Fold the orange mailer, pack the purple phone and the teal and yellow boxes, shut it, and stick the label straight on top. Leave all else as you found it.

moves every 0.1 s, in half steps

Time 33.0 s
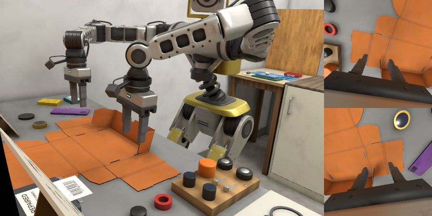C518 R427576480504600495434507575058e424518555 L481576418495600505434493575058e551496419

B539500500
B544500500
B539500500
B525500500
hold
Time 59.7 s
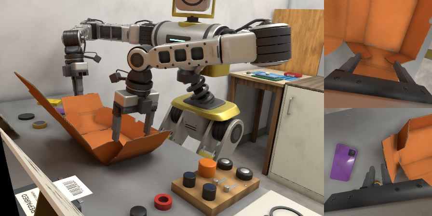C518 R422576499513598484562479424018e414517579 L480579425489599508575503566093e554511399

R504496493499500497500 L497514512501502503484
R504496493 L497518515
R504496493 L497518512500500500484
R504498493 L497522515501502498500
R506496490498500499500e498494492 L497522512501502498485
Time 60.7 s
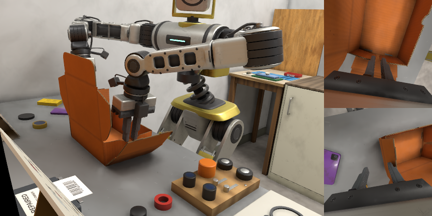C518 R434570484516597480561474425054e410514565 L478583430490599510577502564016e549513400

R550520437 L500518504
R542542446
R533558457502500501500e498518440
R518566476508500505500e502514444
R505566492516500513500
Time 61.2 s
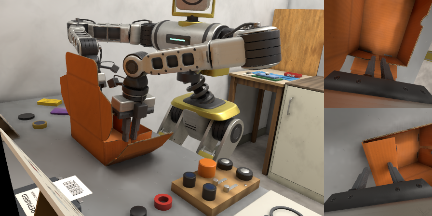C518 R444582471514598483562478424054e409517547 L478583430490599510577501563016e549513400

R496558502521500516500
R493548507522500517488
R492544509519500515500
R492538509512500510492
R491520511
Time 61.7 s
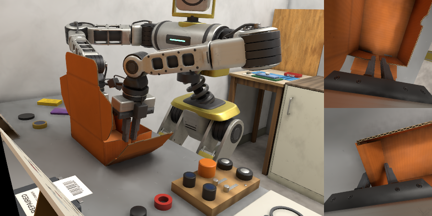C518 R444594473501600499563498422035e411520535 L478583430490599511578501563016e549513400

R491502511502500501487
R491494511
R489494510502500501493
hold
R494500506
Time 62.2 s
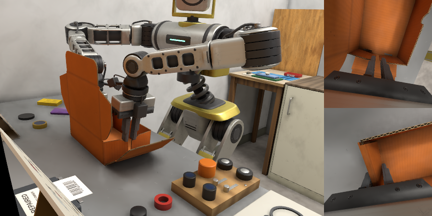C518 R442594475501600499563499423022e411520538 L477583430490599511578501563016e549513400

R495500504503500502490
R495500504503500502490
R497500501502500501491
R498500499502500501492
R499500497502500501494
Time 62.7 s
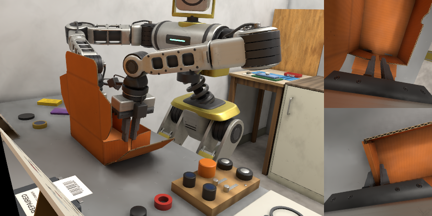C518 R441594476500600500563500422011e410520538 L477583430490599510578501563016e549513400

R500500496500500500495
R502498494500500500495
R502498494500500500495
hold
R502500494498500499509
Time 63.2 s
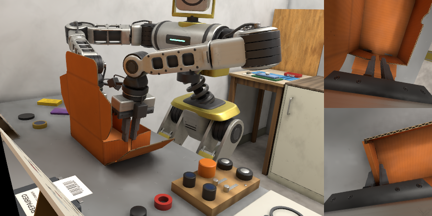C518 R441594476499600501563501422009e411520537 L477583430490599510578501563016e549513400

R500506496
R499512497
R499516497
R500520500
R500518500
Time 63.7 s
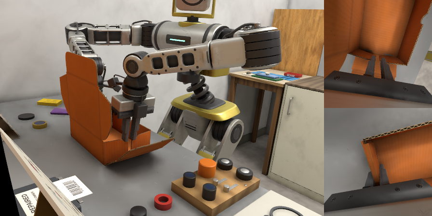C518 R441596476499600500563501422010e411521538 L477583431490599511578501563016e549513400

hold
hold
hold
R500506500501500498512
R500498500
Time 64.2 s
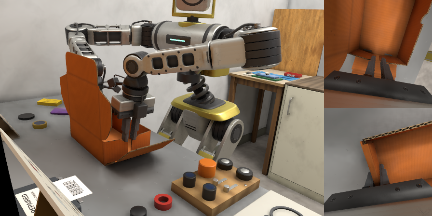C518 R441597476500600500563500422021e411521538 L477583430490599511578501563016e549513400

R499462497500500500500
R499424497
R500410500
R499418502
R490454508e498472518
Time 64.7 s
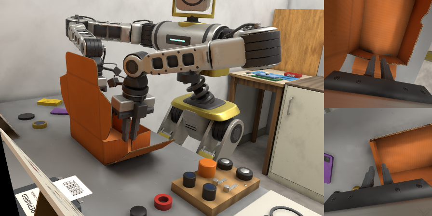C518 R441579476500600500563500422022e410513540 L477583430490599511578501563016e549513400

R485496516
R490522512
R495530504
R498530499
R498534499
